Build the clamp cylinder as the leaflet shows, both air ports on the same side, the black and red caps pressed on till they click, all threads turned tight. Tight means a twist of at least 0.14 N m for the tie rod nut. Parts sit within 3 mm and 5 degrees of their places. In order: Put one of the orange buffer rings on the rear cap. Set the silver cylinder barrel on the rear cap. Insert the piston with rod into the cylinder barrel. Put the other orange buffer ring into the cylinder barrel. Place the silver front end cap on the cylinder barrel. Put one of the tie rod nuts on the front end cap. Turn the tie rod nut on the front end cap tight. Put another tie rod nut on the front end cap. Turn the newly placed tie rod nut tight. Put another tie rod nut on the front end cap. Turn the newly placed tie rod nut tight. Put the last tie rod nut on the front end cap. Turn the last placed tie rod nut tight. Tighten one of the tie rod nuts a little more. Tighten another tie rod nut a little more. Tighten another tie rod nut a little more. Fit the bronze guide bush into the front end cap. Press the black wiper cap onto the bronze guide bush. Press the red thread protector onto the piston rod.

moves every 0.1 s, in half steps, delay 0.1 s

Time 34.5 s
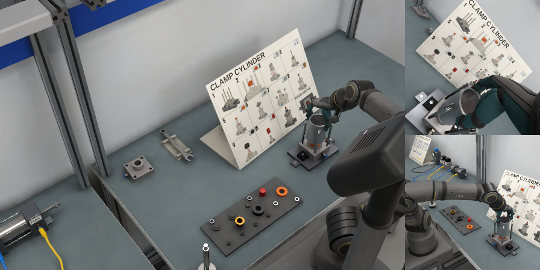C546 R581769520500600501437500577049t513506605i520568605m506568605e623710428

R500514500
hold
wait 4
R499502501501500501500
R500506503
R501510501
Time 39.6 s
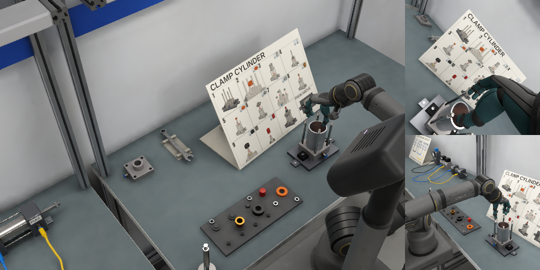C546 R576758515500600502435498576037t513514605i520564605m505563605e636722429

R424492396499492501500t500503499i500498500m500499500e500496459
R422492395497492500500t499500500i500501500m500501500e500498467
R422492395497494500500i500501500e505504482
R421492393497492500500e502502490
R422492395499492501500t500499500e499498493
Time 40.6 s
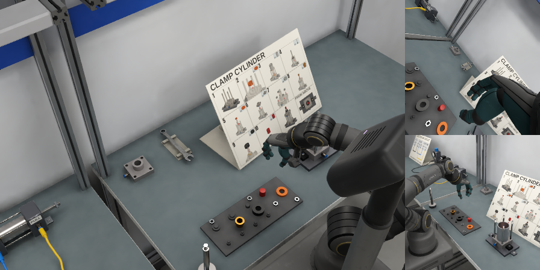C546 R542754468500600502428499569030t513518604i520561605m505561605e633718419

R422490395499492501500e461466508
R421490393497492503500e453462505
R421490393497492503500e445460505
R421490393497492503500e438460503
R421490393499492501500e429460500
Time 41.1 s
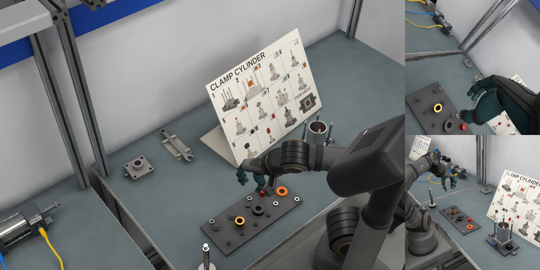C546 R524752444500600502424499565030t513518604i520561605m505561605e624710420

R421490393499492501500e424462497
R419490395499492501500
R422492398497492500500
R428494404497492500500
R441508421
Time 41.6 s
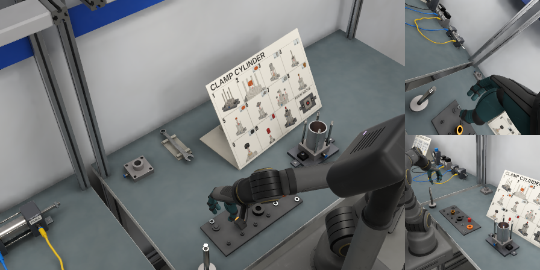C546 R506750421501600502421500561030t513518604i520561605m505561605e606702420

R458528446497496503500
R479542471
R491546490
R497534500
R500520503
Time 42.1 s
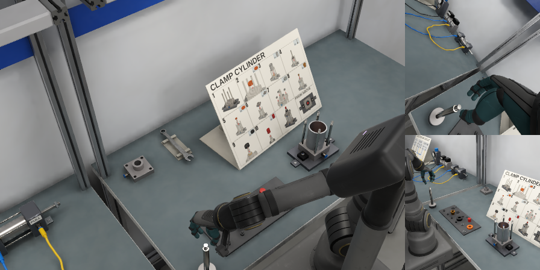C546 R498756409500600500419500559030t513518604i520561605m505561605e595699418

hold
hold
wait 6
R501498504
hold
hold
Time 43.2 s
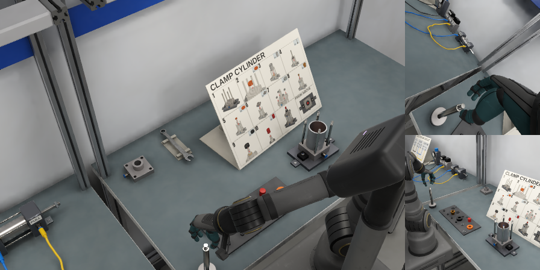C546 R497759409500600500419500558030t513518604i520561605m505561605e595699418

hold
R500516506
R500534508500498500500
R500550508
R501554507
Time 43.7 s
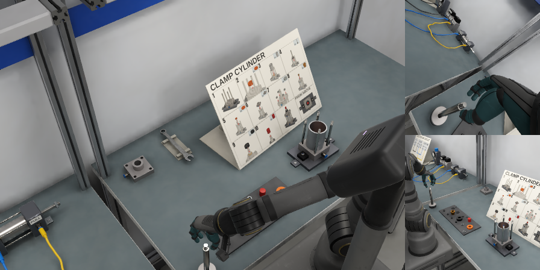C546 R498762410500600500419500558030t513518604i520561605m505561605e595699418

R501550504
R500544503
R500528503
hold
R501502501
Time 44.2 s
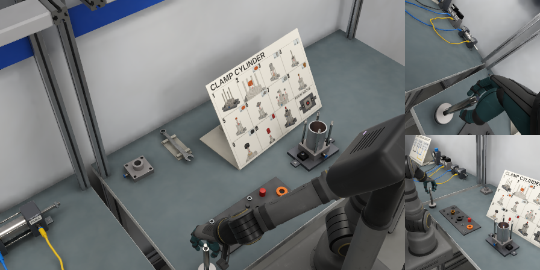C546 R497772410500600500418500558030t513518604i520561605m505561605e592699418

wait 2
Rt500504500i500495500m500495500
hold
Rt500504500i500494500
Rt500504500i500494500m500495500
Ri500494500m500495500
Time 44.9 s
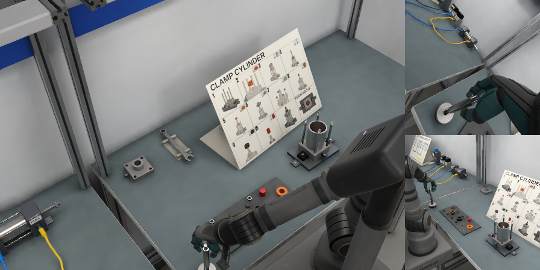C546 R498772410500600500418500558022t513522604i520556605m505556605e592699418

Rt500503500i500494500m500495500
Rt500503500i500494500m500495500
Rt500504500i500499499m500495500
Rt500502500i500500499m500495500
Rt500499500m500495500
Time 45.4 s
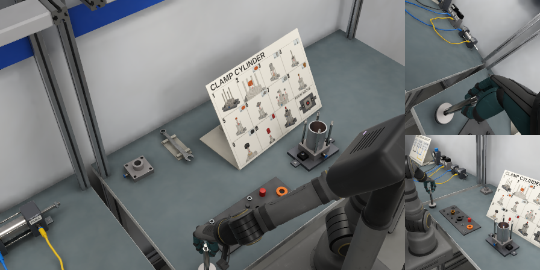C546 R498772410500600500418500558011t513525604i520550606m505549605e592699418

Rt500501500i499499500m500500499
Rt500507498i499496499m500498498
Rt501513497i499494499m500497498
Rt501511497i499494498
Rm500496498
Ri499494498
hold
Rt501510497
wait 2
R500482503t501511497i498493498
R501462504m499495498
